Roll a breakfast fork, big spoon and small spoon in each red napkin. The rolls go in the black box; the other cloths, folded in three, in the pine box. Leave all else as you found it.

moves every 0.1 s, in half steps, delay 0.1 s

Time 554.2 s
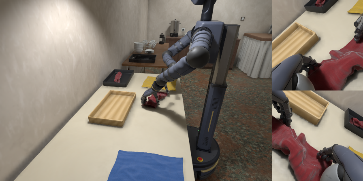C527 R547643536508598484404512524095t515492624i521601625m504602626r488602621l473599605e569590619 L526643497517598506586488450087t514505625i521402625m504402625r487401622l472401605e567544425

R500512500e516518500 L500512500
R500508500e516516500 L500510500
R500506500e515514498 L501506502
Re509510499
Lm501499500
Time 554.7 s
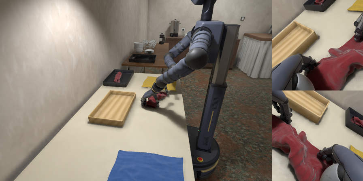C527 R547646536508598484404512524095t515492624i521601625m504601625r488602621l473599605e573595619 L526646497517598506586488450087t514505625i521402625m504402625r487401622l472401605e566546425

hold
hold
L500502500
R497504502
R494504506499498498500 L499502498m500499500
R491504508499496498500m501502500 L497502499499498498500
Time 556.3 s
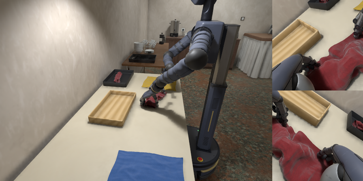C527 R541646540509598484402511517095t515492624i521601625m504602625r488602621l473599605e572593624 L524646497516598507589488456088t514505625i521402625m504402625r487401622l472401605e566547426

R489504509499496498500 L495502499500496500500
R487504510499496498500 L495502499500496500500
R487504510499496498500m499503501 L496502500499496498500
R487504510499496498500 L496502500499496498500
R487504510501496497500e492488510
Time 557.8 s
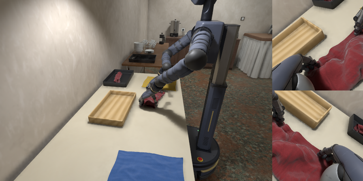C527 R536646543510598485401511511095t515492624i521601625m504603625r488602621l473599605e570590628 L522646497516598508591488460088t514505625i521402625m504402625r487401622l472401605e565547426

R495504503m499500500
R491504505 L497502499500498500500
R490504506499498498500 L496502500
R487504506 L493502500499498498500
R485504507m500502501 L493502500499498498500
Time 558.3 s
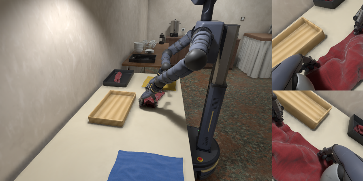C527 R535646544510598485401511510094t515492624i521601625m504601625r488602621l473599605e570589628 L522646497516598508591489461088t514505625i521402625m504401625r487401622l472401605e565547426

R486504508 L492502498
R486504508 L490502499500496500500m500499500
R486504508 L490502499
R486504508 L493502500
R486504508501500497500 L493502500499498498500m499499500
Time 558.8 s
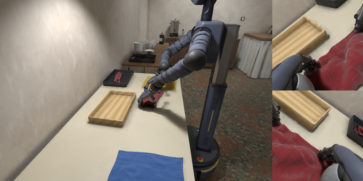C527 R531646545510598485401511510094t515492624i521601625m504601626r488602621l473599605e570588629 L520646497516598509592488463088t514505625i521402625m504402625r487401622l472401605e565548426

R486504508m499503500 L493502500
R487504506 L493502500500498500500
R487504506 L495502499500498500500
R490504506499498498500m499504500
Rm500504500 L497502499
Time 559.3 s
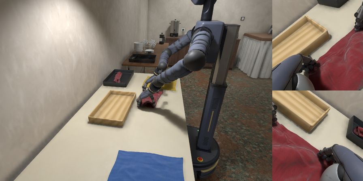C527 R528646547510598485401512510094t515492624i521601625m504601626r488602621l473599605e569587630 L518646496516598509593488465088t514505625i521402625m504402625r487401622l472401605e565548426

hold
R498506501 L498502501
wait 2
R500502500502500499500t500504500i500496500m500498500r500495500l500497501 L500500500m501500500r500503500l500502501
R501500502t500505500i500495500m500496500r500494500 L501498502500500500500t501494501i500503500m500502500r500506500l500505502
R503494501500502500500t500505500i500496500 L504496502501500502500t501487502i500507501m500504500
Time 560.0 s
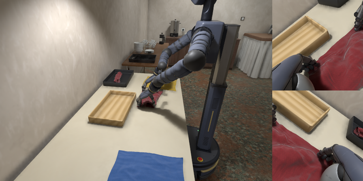C527 R528646547510598485401511509093t515493624i521600626m504602625r488601621l473598605e569587630 L518646496516598509593488465088t514505625i521402625m504402625r487402622l472402606e564548426

R506488499499504503500t500503500i500498500m500495500e496494500 L507494503502502503500t501484501i500508501m500505500r500504500
R511486496500504504500t500503501m500499500r500496500l499501500 L508492505500502504500t500490501l500501501
R516488492501504506500t500511501i500494501m500498500l499500500 L509490504500502504500t500510498i500495499m500497500r500495500l500497499
R523492491501504506500t500504500i500499500r500496500 L510492505501504506500l500496498
R527496491502506508500t500510500i500496500m500497500r500502500l500503499 L513496506503506505500
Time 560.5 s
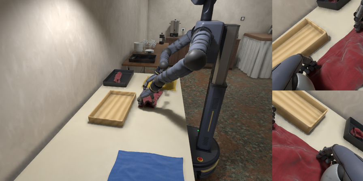C527 R529643546506599486401508512080t515501625i521595626m504597625r488594621l473593608e569587630 L519644497513599509593491464069t515492626i521409626m504406625r487407622l472406607e565547426

R532500490502508508500t500494499i500503499m500499500 L516498507501506506500
R533500489502508508500t500493499l500503499 L516500507501504506500
R533500489502506508500 L514500508501504506500
R532500490504506507500i500501500 L512502509501506506500
R525504492503506505500e504508484 L511504507
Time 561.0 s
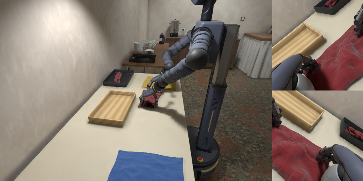C527 R537643544498599488402501518081t515499624i521595625m504595625r488595621l472597606e571591626 L523644499508599510591497460085t515503624i521403625m504403625r487402622l473406607e567546425

R517508494500504504500 L509506504502502503500
R510512497 L504508502
R504516500 L502508503
R502516499 L502508503
R501514502 L502508499
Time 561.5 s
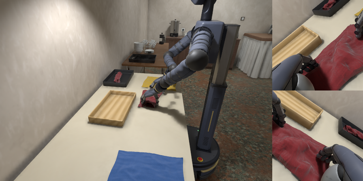C527 R541645543495599489402497521082t515498624i521596625m504595625r488595621l472597606e573593624 L525645500505599511591500458085t515503624i521403625m504403625r487402622l473406607e567548425

R500510500 L500506500
R500506500
hold
L500500500
hold
hold
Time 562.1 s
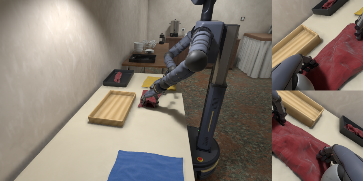C527 R541648543495599489402497521082t515498624i521596625m504595625r488595621l472597606e573594624 L525647500505599511591500458085t515503624i521403625m504403625r487402622l473406607e566548426

Rt500506500i500495500m500495500r500494500l500496502 Lt500494500i500506500m500505500r500504500l500506502
hold
Rt500506500i500495500m500495500r500494500l500496502 Lt500494500i500505500m500505500r500504500l499506501
Rt500506500i500495500m500495500r500494500l500496501 Lt499495500i500506500m500505500r500504500l499501500
Rt500506500i500495500m500495500r500494500l500496501 Lt499495500i500506500m500505500r500504500l499499499
Rt500505500i500495500m500495500r500494500l500495501 Lt500495500i500506500m500505500r500504500l499498498
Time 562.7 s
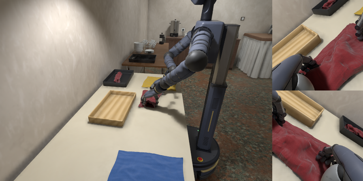C527 R541648543495599489402497521069t515505624i521589625m504589625r488588621l473591609e573594624 L525647500505599511591500458072t515496624i521410625m504409625r487407622l473416611e566548426

Rt500505500i500495500m500495500r500495500l499498500 Lt500495500i500506500m500505500r500505500l499497498
Rt500505500i500495500m500495500r500495500l499501499 Lt500495500i500505500m500505500r500505500
Ri500495500m500495500r500495500l499503498 Lt500495500i500505500m500505500r500505500l500503499
Rt500504500i500495500m500495500r500495500 Lt500495500i500505500m500505500r500505500l500505500
Rt500504500i500495500m500495500r500495500l499503498 Lt500496500i500505500m500505500r500505500l500506500
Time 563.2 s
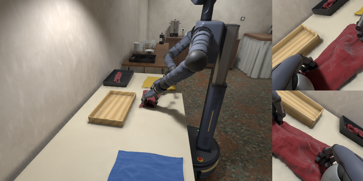C527 R541648543495599489402497521053t515513624i521581625m504581626r488579621l473582611e573594624 L525647500505599511591500458056t515489624i521419625m504417625r487414622l472416609e566548426

Rt500504500i500495500m500495500r500496500l499508498 Lt500496500i500505500m500505500r500505500l500506500
Rt500504500i500495500m500495500r500496500 Lt500496500i500505500m500505500r500505500l500506500
Rt500504500i500495500m500495500r499496500 Lt500496500i500505500m500505500r500505500l500506500
Rt500504500i500495500m500495500r499496500 Lt500496500i500505500m500505500r500505500l500506500
Rt500504500i500495500m500495500r500496500 Lt500496500i500505500m500505500r500505500l500505500
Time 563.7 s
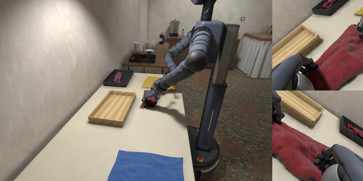C527 R541648543495599489402497521040t515518624i521574625m504574625r488573621l472590609e573594624 L525647500505599511591500458044t515484624i521426625m504424625r487422622l472425609e566548426

Rt500504500i500495500m500495500r500496500 Lt500495500i500505500m500505500r500505500l500505500
Ri500495500m500495500r500496500 Lt500495500i500505500m500505500r500506500l500505500
Rt500504500i500495500m500495500r500496500 Lt500495500i500505500m500505500r500506500l500505500
Ri500495500m500495500r500496500 Lt500495500i500506500m500505500r500506500l500505500
Rt500504500i500495500m500495500r500496500 Lt500494500i500506500m500505500r500506500l500505500
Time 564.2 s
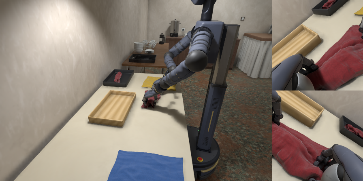C527 R541647543495599489402497521028t515523624i521566625m504566625r487566621l472590609e573594624 L525647500505599511591500458031t515479625i521432626m504432625r487431622l472434609e566548426

Rt500504500i500495500m500495500r500496500 Lt500494500i500507500m500505500r500506500l500505500
Rt500504500i500494500m500495500r500496500 Lt500494500i500507500m500505500r500506500l500505500
Rt500504500i500494500m500495500r500496500 Lt500493499i500507499m500505500r500506500l500505500
Rt500504500i500494500m500495500r500496500 Lt500493499i500508499m500505500r500506500l500505500
Rt500505500i500494500m500494500r500496500 Lt500494500i500508499m500505500r500506500l501505500
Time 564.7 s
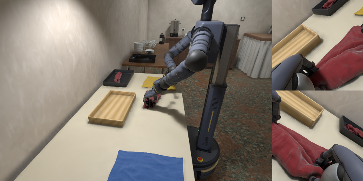C527 R541647543495599489402497521015t515528625i521558626m504559626r487560621l472590609e573594624 L525647500505599511591500458016t515472625i521441626m504440625r487440622l472441609e566548426

Rt500505500i500493500m500494500r500496500 Lt500495500m500505500r500506500l501505500
Rt500506499i500491498m500494499r500496500 Lt501494500i500507499m500505500r500506500l500505500
Rt500502499i500495498m500494499r500495500 Lt501492500i500507499m500505500r500506500l500505500
Rt500504499m500496500r500495500 Lm500505500r500506499
R503506501502500499500t500512497i499492497m500499499r500493500 Lt501497499i500505498m500505500
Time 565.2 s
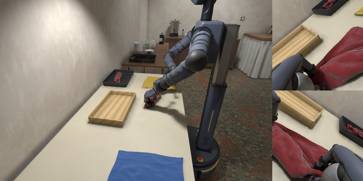C527 R541647543495599488402497521008t515528625i521552626m504550625r488554621l472590609e573594624 L525647500505599511591500458004t514466625i521448626m504447626r487449622l472449609e567548426

Lt501491497m500502499
Lt502484495i499508497m500503498
Lt502481495m500503498
Lt502483495i498509497
R503506501t500511497i500495498 Lt502483495
